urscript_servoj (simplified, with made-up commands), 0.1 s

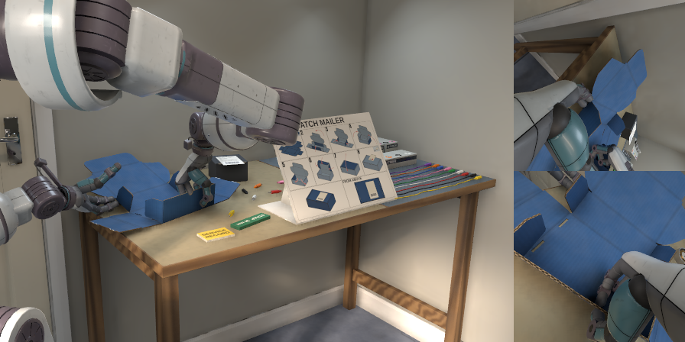R joints 76 35 -79 74 75 -67 -26, 745 -200 5, -18 -37 -91, 43 81 -41, 1, tips 27 35 135, 30 57 130, 8 56 79. L joints 13 22 -32 113 -12 -31 170, 638 16 99, 68 -70 20, -58 -35 74, 119, tips 22 35 140, 28 -151 139, 8 -149 141. Torso joints 540. Base. Camera -805 -580 557, 96 13 -26, 14 -99 1
right: servoj([1.3236, 0.6193, -1.3753, 1.2852, 1.3111, -1.1714, -0.4563])
right: rq_move(254)
right: set_thumb([0.027, 0.035, 0.135])
right: set_index([0.030, 0.057, 0.130])
right: set_middle([0.008, 0.056, 0.079])
left: servoj([0.2272, 0.3921, -0.5614, 1.9736, -0.2142, -0.5388, 2.9699])
left: rq_move(0)
left: set_thumb([0.022, 0.035, 0.140])
left: set_index([0.028, -0.151, 0.139])
left: set_middle([0.008, -0.149, 0.141])
set_torso([0.540])
set_base([0.000, 0.000, 0.0000])

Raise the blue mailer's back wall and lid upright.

right: servoj([1.3232, 0.6130, -1.3886, 1.2730, 1.3029, -1.1833, -0.4675])
right: rq_move(255)
right: set_thumb([0.026, 0.048, 0.128])
right: set_index([0.030, 0.054, 0.129])
left: servoj([0.2550, 0.3460, -0.6104, 2.0127, -0.3260, -0.6407, 2.8569])
left: set_thumb([0.021, 0.035, 0.139])
left: set_index([0.031, -0.150, 0.140])
left: set_middle([0.005, -0.152, 0.140])
set_torso([0.539])
set_base([0.000, 0.000, 0.0002])
